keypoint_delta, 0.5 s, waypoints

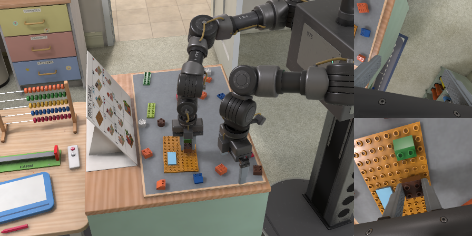R 16 1185 1207, 0 100 1, 100 0 4, 31. L 140 940 878, 0 100 0, 34 0 -94, 110. Base. Camera 2035, -1 65 76, 100 2 0

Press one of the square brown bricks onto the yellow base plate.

R502513500530500502469500499 L500500500 B500500500
